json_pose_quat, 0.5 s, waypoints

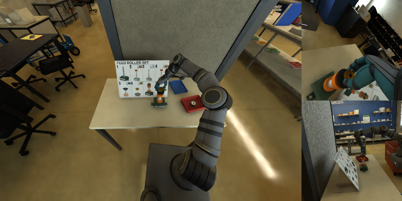R 511 143 1000, 0 0 -100, -41 91 0, 21, tips 13 22 104, 20 54 105, 5 57 105. Base. Camera 15 166 1510, 61 6 -79, 10 -100 0
{"arm": {"position": [0.511, 0.143, 1.000], "rotation": [0.000, -0.210, 0.978, -0.001], "gripper": 0.021, "thumb": [0.013, 0.022, 0.104], "index": [0.020, 0.054, 0.105], "middle": [0.005, 0.057, 0.105]}, "base": [0.000, 0.000, 0.000]}

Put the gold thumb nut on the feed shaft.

{"arm": {"position": [0.513, 0.144, 1.000], "rotation": [-0.001, 0.261, 0.965, 0.001], "gripper": 0.006, "thumb": [0.015, 0.041, 0.098], "index": [0.019, 0.047, 0.102], "middle": [0.005, 0.046, 0.101]}}
